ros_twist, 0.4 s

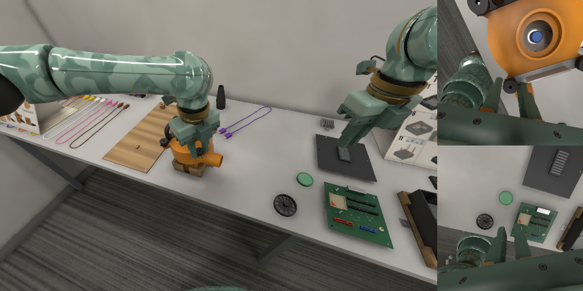R 441 -302 1019, 0 -2 -100, 17 -99 2, 14. L 472 53 947, 0 0 -100, 62 -79 0, 27. Base. Head 0 48. Camera 178 0 1294, 67 0 -74, 0 -100 0

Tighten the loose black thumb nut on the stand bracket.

right_twist: {linear: {x: 0.000, y: 0.000, z: 0.000}, angular: {x: 0.00, y: 0.00, z: 0.00}}
right_gripper: {position: 0.014}
left_twist: {linear: {x: -0.001, y: 0.002, z: -0.001}, angular: {x: 0.00, y: 0.00, z: -1.69}}
left_gripper: {position: 0.013}
cmd_vel: {linear: {x: 0.000, y: 0.000}, angular: {z: 0.000}}
head: {pan: 0.00, tilt: 0.00}
